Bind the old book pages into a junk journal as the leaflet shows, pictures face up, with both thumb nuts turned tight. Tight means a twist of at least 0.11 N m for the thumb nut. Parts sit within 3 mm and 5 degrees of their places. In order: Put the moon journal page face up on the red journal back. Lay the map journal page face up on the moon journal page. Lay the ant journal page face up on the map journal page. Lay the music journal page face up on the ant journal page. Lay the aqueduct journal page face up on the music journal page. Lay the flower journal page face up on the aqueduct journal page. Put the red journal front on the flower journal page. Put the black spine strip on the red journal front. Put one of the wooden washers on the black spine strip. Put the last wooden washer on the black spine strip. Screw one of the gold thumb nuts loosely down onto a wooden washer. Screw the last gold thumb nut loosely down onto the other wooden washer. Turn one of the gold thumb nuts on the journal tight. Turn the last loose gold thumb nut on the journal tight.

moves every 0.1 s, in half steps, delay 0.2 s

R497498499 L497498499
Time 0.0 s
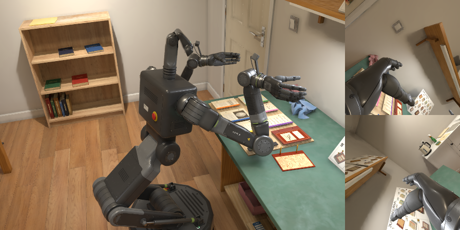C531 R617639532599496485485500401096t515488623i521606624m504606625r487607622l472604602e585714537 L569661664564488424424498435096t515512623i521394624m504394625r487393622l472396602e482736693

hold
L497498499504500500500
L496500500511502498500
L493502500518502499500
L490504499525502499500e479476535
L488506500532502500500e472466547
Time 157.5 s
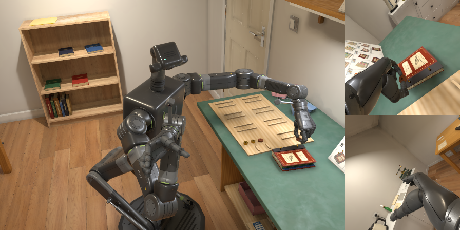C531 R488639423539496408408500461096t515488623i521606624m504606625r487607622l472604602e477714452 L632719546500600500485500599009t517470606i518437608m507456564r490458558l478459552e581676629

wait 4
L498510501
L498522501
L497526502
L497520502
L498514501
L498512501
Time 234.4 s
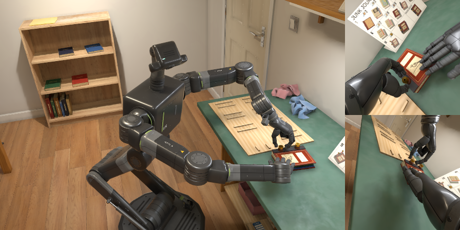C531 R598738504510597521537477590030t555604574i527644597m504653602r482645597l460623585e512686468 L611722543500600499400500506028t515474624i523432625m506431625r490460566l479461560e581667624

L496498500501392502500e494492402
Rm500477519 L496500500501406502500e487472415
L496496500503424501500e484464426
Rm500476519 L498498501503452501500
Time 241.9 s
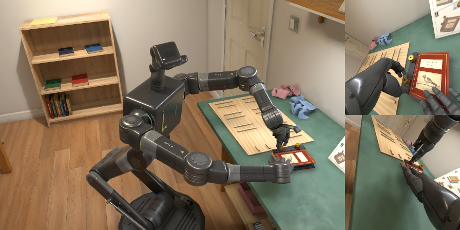C531 R598738504510597521537477590030t555604574i527644597m504653602r482645597l460623585e511686468 L611722543500600500436500423027t515474624i524433625m506432625r490459566l478461560e580663600

Lt501491498i499503499m500503499r500500497l501500497
Lt501488497i499506499m500506498l501499497
Lr500500497
L501498502t500490497m500503499r500500497l501499498
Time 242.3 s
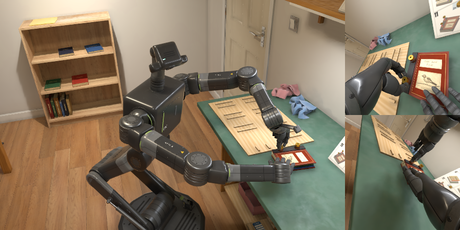C531 R598738504510597521537477590030t555604574i527644597m504653602r482645597l460623585e511686468 L611722543500600500436500423018t515469624i523437625m506437625r490459564l479461558e580663599

Rm501477519 L501498502500502500500i500504499l500500498
L502498503500520500500r500500497l500500498e500482512
L502498503500544500500m500502500r500500497l500500498e501470534
L502498503500572500500t501491498l500499498
L502498503500592500500r500499497l500499498
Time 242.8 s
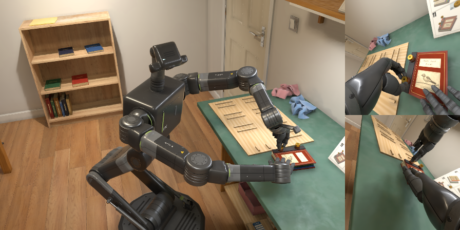C531 R598738504510597521537477590030t555604574i527644597m505653602r482645597l460623585e512686468 L611722542500600500429500429014t515468624i524439625m506439624r490459560l479460554e580660602

L504498502500604500500m500502499l500499498
L503498501498608501500t501490497
L503498501497610499500r499499499l500499499
L500498500497610499500e493512595
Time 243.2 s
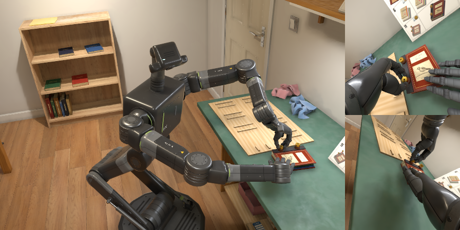C531 R598738504510597521537477590030t555604574i527644597m504653602r482645597l460623585e512687468 L611722543499600501401499485014t515468624i524439625m506440624r490459557l478459552e581659619

L500498500499606498500r499499499
Rm500477518 L500498500499602498500r500499499
L502498499497594499500
L501498497497588499500
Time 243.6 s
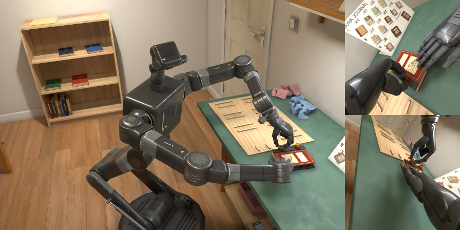C531 R598738504510597521537477590030t555604574i527644597m505653602r482645597l460623585e512686468 L611722543499600501413499549013t515467624i524439625m506439624r490458556l478458551e579661632

L501498497498582501500
Rm500477519 L499498498498580501500
Rm500478518 L498496497497580499500e508548486
Rm500478519 L498498497499584498500e511566468
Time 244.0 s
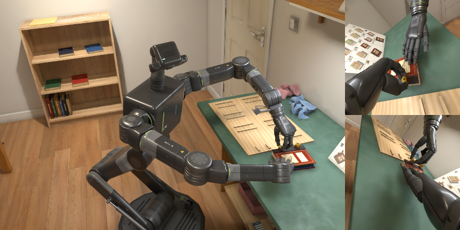C531 R598738504510597521537477590029t555604574i527644597m504653602r482645597l460623585e512687468 L611722543500600501457499591013t516467624i524439625m506439624r490457556l478458551e578665639

Rm500477519 L498498497500594500500
L496498498499598503500
Rm500477519 L496498498498586501500i499505498m500503499
L495496499498560501500
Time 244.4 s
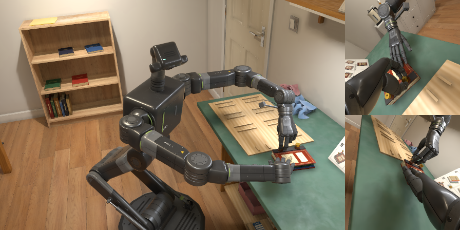C531 R598738504510597521537477590030t555604574i527644597m504653602r482645597l460623585e511687467 L611722543500600501515499599013t516467624i524439625m506439624r490457556l478458551e580676633

L495496499500530500500
Lt501494499i499503500m500502500
Lt500499500i500500501m500501500
Lt500501500i500499500m500499500
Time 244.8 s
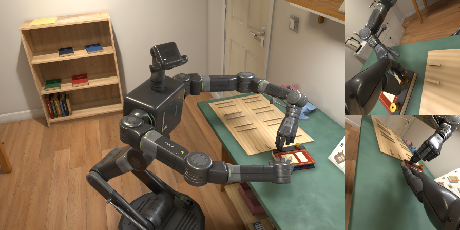C531 R598739504510597521537477590030t555604574i527644597m505653602r482645597l460623585e511687467 L611722542500600499556501583013t516467624i524439624m506439624r490457556l478458551e582679622

Lt500501500i500498500m500498500
Rm500478519 Lt500501499i500497499m500497499
Lt501502500i500496500m500497500
Lt501503500m500497500
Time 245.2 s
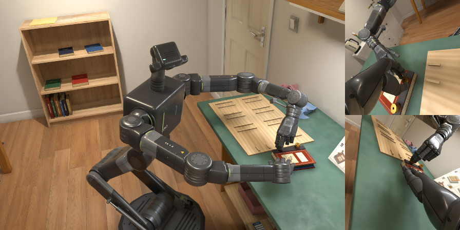C531 R598739504510597521537477590030t555604574i527644597m504653602r482645597l460623585e511687467 L611722542500600499556500583017t515470624i524438625m506438624r490457556l478458551e582678622

L500500500
Lt500502500i500498500m500498500r500501504l501502502
Lt499502500i500498500m500498501l501502503
Rm500477520 L500498500500492500500m500498501r500502507l501502506
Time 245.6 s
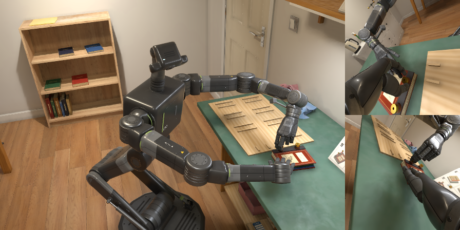C531 R598739504510597521537477590030t555604574i527644597m504654602r482645597l460623585e511687467 L611722542500600500556500583024t516473624i524434625m506434624r490458556l478459551e582678622

L500498500500472500500i500499501m500498501
L500500500500446500500r500500504l500501503
Rm500478519 L499500503500420500500i500499500r500500502l500500502e491486568
L499498503500408500500r500500502l500500502
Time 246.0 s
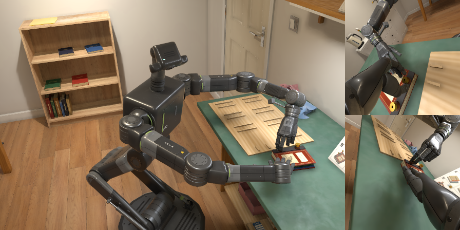C531 R598739504510597521537477590030t555604574i527644597m504654602r482645597l460623585e511687467 L611722542500600500545500589027t515474624i524432625m506432625r490459563l479461557e582679624

L498496501500408500500
L499498498500410500500r500500502
Rm500479518 L499498498498412501500
L499498498498414501500
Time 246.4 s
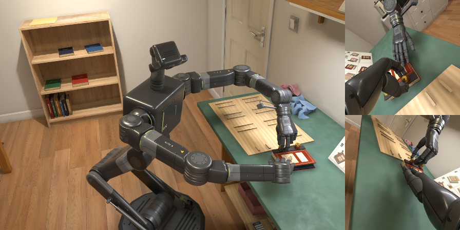C531 R598738504510597521537477590030t555604574i527644597m504654602r482645597l460623585e511686468 L611722543500600501477499597028t515474624i524432625m506432625r490459565l479461559e579674638

L500498500500412500500
L500496500500406500500
L500498500500400500500
L499498498502394499500
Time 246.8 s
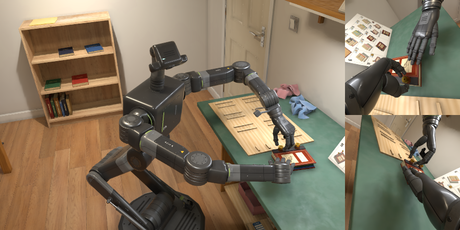C531 R598738504510597521537477590030t555604574i527644597m504653602r482645597l460623585e511686468 L611722543499600500431499572028t515474624i524432625m506432625r490459566l479461559e579671638

L499498498502392499500e512488414
Rm500479517 L500498500502390499500
L501498502502390499500
L498500501503390501500e498496397
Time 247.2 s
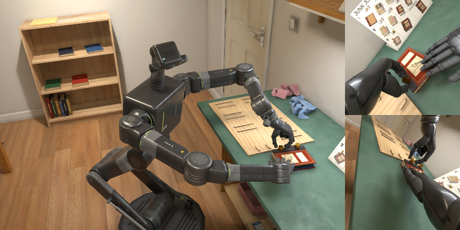C531 R598739504510597521537477590030t555604574i527644597m504654602r482645597l460623585e512686468 L611722543500600499400500508028t515474624i524432625m506432625r490459566l479461559e581669627

L496500500503396501500e491472401
Rm500478518 L496496500503412501500e485458416
L496496500501434502500e486466436
Rm500478519 L498496501501464502500
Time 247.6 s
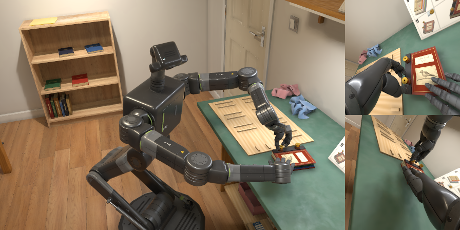C531 R598739504510597521537477590030t555604574i527644597m504653601r482645597l460623585e512686468 L611722543500600500421500439028t515474624i524432625m506432625r490459566l479461559e581667608

Rm500478519
hold
hold
Lt500497500i500502500m500503500
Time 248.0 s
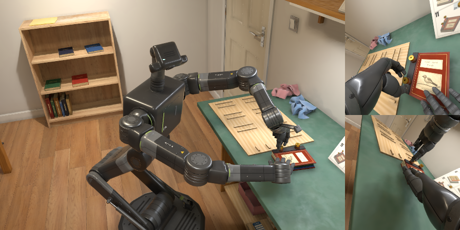C531 R598739504510597521537477590030t555604574i527644597m504654602r482645597l460623585e512686468 L611722543500600500436500423028t515474624i524432625m506432625r490459566l479461559e580663600

Rm501478519 Lt500496500i500508500m500505500
Lt500496500i500510500m500505500
Lt500501500i500504500m500505500
Li500503500m500505500
Lt500497499i500500499m500501499
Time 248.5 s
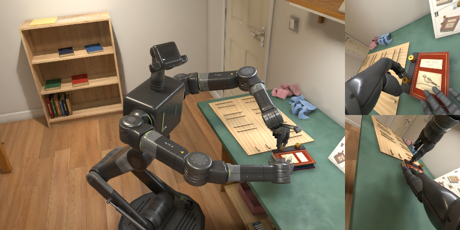C531 R598739504510597521537477590030t555604574i527644597m504654601r482645597l460623585e511686467 L611722543499600500436500423019t515472624i524439625m506437625r490459566l479461559e580663599

Lt501491498i499503499m500502498r500500498l500500499
Lt501487497i499505498m500503498r500500497l501500497
L500498500499504498500i499505499e499492503
Rm500477519 L501498502499524498500r500500497e499474514
L501498502500550500500r500500497l501500498
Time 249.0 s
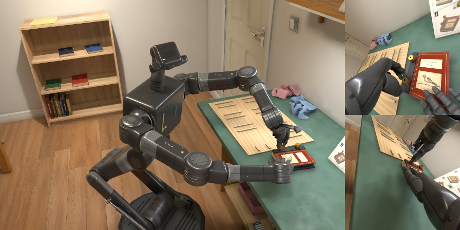C531 R598739504510597521537477590030t555604574i527644597m504654601r482645597l460623585e511686467 L611722543499600500436500423015t515470624i523440625m506440624r490459565l479461558e580663599

L501498502500578500500l500500498e505476560
Rm501477519 L501500502500598500500r500500497l500500498
L501498502500606500500l500500498
L501500502500608500500
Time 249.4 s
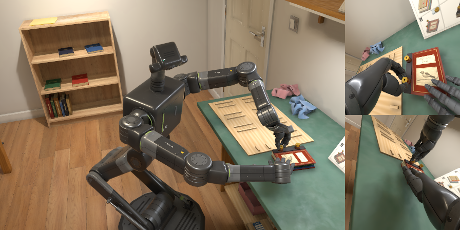C531 R598738504510597521537477590030t555604574i527644597m504653602r482645597l460623585e512686468 L611722543500600500411500454014t515470624i523441625m506441624r490460561l479461555e580657611

L500500500498606501500r500499497l500499498
L500500500498606501500
L500500500500604500500e491514575
L500500500500602500500
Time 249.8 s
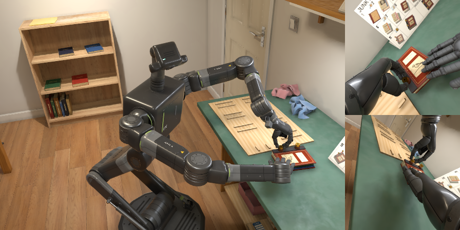C531 R598738504510597521537477590030t555604574i527644597m504653602r482645597l460623585e512687468 L611722543500600500402500518014t515469624i523440625m506441624r490459559l479461553e580659625

Rm500478519 L499498498498594501500t500491498i499506498r499499499l500499499
L499500498498586501500
L499500498498580501500
L497500499498580501500
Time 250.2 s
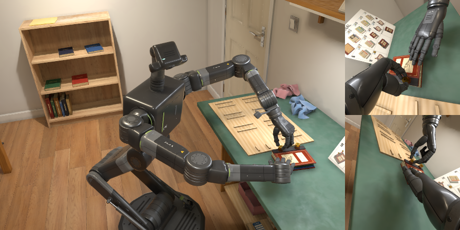C531 R598739504510597521537477590030t555604574i527644597m505653602r482645597l460623585e511686468 L611722542500600501442499582014t515469624i524440625m506440624r490458557l478459551e578663638

L497500499497578499500e508558486
L497500499499586498500e512572465
L498500501500596500500
L498500501500594500500
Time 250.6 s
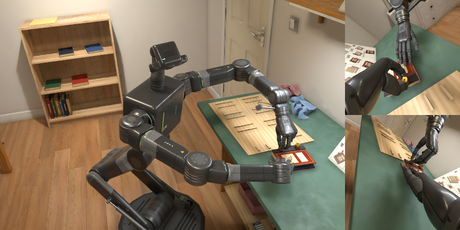C531 R598739504510597521537477590030t555604574i527644597m505654602r482645597l460623585e511686468 L611722542500600500494500600014t515469624i524440625m506440624r490458556l478459551e580674635

L497500499500582500500
L497498499500554500500
L497498499500526500500t501494498r500499499l500499500
L498500501t501497499i500502499m500501499r500499500
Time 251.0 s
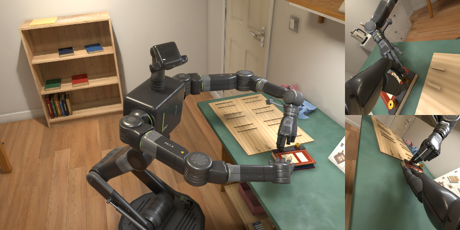C531 R598739504510597521537477590030t555604574i527644597m505654602r482645597l460623585e511687467 L611722542500600500551500586014t515469624i523440625m506440624r490458556l478459551e582678622

Lt500499500i500499500m500499500r500501500l500501500
Rm500477519 Lt500501500r500501500l500501500
Lt500501500i500498500m500498500
Lt500502500i500497500m500498500
Rm500477519 Lt500502500i500497500m500497500
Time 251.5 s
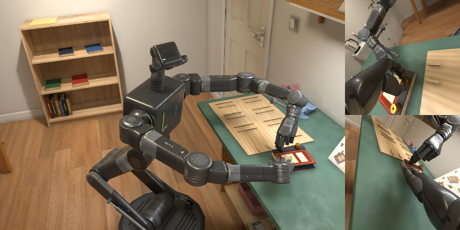C531 R598738504510597521537477590030t555604574i527644597m504653602r482645597l460623585e511687467 L611722542500600500556500583019t514471624i524438625m506437624r490458556l478459551e582678622

Lt500503500i500496500m500496500
Li500495500m500496500r500501502l501500503
Lt501502500m500497501r500501506l501501503
Lm500498501r500501505l501502506
L499498498500488500500l500500504
L499498498500466500500m500499500r500500502l500500503
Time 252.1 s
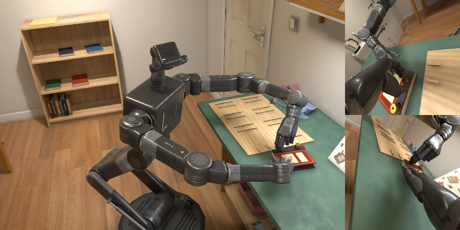C531 R598738504510597521537477590030t555604574i527644597m504653602r482645597l460623585e511687467 L611722542500600500556500583026t514474624i524433625m506433624r490459558l478459553e582678622

Rm500478519 L498498501500440500500r500500502e494490557
L499498503500416500500r500500502l501500502
L501498502500406500500r500500502
L500498500500408500500r500500502
